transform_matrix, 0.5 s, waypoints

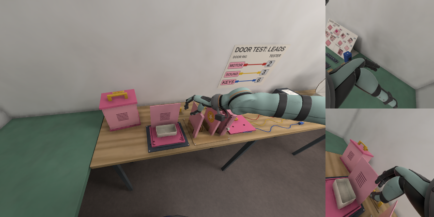R 515 -213 188, 22 33 -92, 81 46 36, 22, tips 13 22 105, 20 57 105, 6 57 105. L 363 440 411, 73 47 -50, 66 -67 33, 81, tips 13 10 103, 18 -89 104, 3 -89 105. Base. Head -10 32. Camera 171 -16 528, 73 -15 -67, -17 -98 3
right matrix: -0.541 0.813 0.215 0.515 0.824 0.462 0.329 -0.213 0.168 0.356 -0.919 0.188; gripper: 0.022; thumb: 0.013 0.022 0.105; index: 0.020 0.057 0.105; middle: 0.006 0.057 0.105
left matrix: 0.181 0.663 0.726 0.363 0.575 -0.671 0.469 0.440 0.798 0.333 -0.503 0.411; gripper: 0.081; thumb: 0.013 0.010 0.103; index: 0.018 -0.089 0.104; middle: 0.003 -0.089 0.105
base: 0.000 0.000 0.000
head: -0.174 0.557

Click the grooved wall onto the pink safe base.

right matrix: -0.775 0.480 0.411 0.523 0.566 0.816 0.115 -0.282 -0.281 0.322 -0.904 0.239; thumb: 0.013 0.021 0.104
left matrix: 0.181 0.663 0.727 0.363 0.576 -0.670 0.468 0.440 0.797 0.334 -0.503 0.411
